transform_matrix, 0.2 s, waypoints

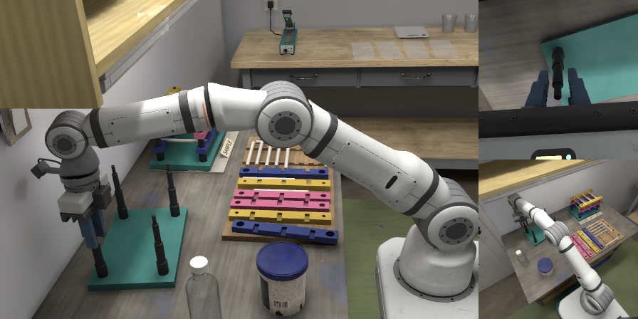R 739 138 118, 0 0 -100, -6 -100 0, 26. Base. Camera 307 855 706, 16 -86 -49, -99 -15 -6
matrix: 0.998 -0.060 0.001 0.739 -0.060 -0.998 0.002 0.138 0.001 -0.002 -1.000 0.118; gripper: 0.026
base: 0.000 0.000 0.000

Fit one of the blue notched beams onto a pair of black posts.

matrix: 0.998 -0.059 0.000 0.722 -0.059 -0.998 0.002 0.137 0.000 -0.002 -1.000 0.137; gripper: 0.042
